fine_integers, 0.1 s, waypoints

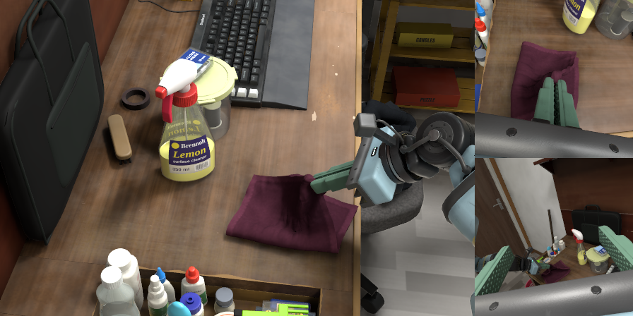R 408 -58 506, 16 99 -7, 99 -16 -2, 110. L 338 377 99, 71 29 -64, 37 -93 -1, 3. Camera -31 969 852, 47 -52 -71, -74 -67 0
40850,-5847,50638,-13923,-11595,-12683,11000,33788,37656,9932,-26575,-4974,-12328,333

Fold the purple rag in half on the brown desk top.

40788,-5864,50702,-13904,-11585,-12720,11000,33682,38481,10307,-26577,-4934,-12331,0
